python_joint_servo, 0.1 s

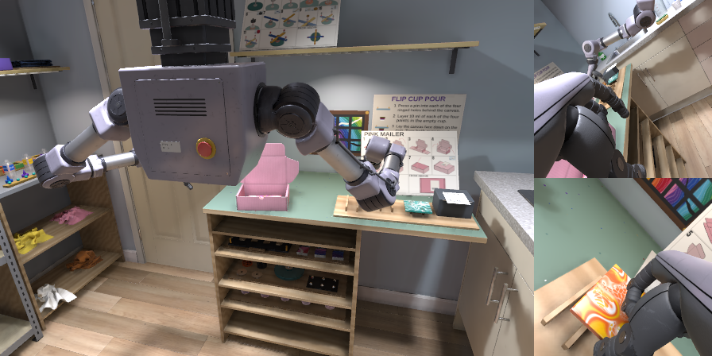R joints 24 34 73 -134 68 152, 586 -379 921, -2 -2 -100, 96 29 -2, 49, tips 21 8 126, 20 32 78, 5 112 125, -11 40 66, -27 38 59. L joints -21 58 123 -77 56 112, 290 195 1014, 7 -33 -94, -20 92 -34, 40, tips 15 -9 124, 24 -84 126, 5 -44 74, -11 -40 66, -27 -37 60. Torso joints 741. Base. Camera -701 -383 1448, 89 29 -36, 29 -96 -4
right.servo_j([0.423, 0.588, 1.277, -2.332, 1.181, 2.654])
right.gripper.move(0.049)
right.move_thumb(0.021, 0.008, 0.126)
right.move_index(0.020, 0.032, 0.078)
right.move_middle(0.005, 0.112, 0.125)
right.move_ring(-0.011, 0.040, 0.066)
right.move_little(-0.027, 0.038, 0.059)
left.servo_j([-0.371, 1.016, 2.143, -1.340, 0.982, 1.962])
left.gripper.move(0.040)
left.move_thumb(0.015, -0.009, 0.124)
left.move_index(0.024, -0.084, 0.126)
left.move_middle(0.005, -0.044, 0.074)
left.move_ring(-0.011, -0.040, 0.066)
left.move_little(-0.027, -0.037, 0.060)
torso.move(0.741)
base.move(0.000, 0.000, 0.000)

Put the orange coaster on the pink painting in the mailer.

right.servo_j([0.420, 0.528, 1.343, -2.322, 1.268, 2.558])
right.gripper.move(0.034)
right.move_thumb(0.021, 0.025, 0.124)
right.move_middle(0.005, 0.097, 0.127)
right.move_ring(-0.012, 0.040, 0.065)
left.move_thumb(0.015, -0.010, 0.124)
